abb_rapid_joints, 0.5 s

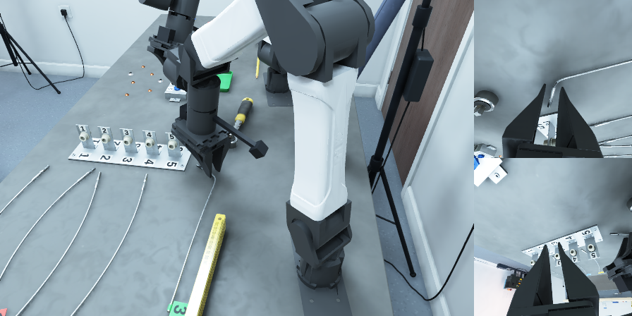R joints 31 -9 117 46 83 -27, 318 -144 107, 30 32 -90, -84 53 -9, 16. L joints 53 9 118 44 92 8, 233 70 18, 12 -11 -99, 71 70 1, 22. Camera 196 629 511, -2 -77 -64, -100 2 0
T_ROB_R: MoveAbsJ [30.8,-8.5,116.8,46.5,82.8,-26.7], vmax, fine, tool0;
T_ROB_R: g_MoveTo 15.8;
T_ROB_L: MoveAbsJ [53.0,8.6,118.4,43.6,91.7,7.6], vmax, fine, tool0;
T_ROB_L: g_MoveTo 22.0;

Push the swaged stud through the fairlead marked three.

T_ROB_L: MoveAbsJ [52.9,9.0,119.2,41.9,91.3,7.6], vmax, fine, tool0;
T_ROB_L: g_MoveTo 11.1;
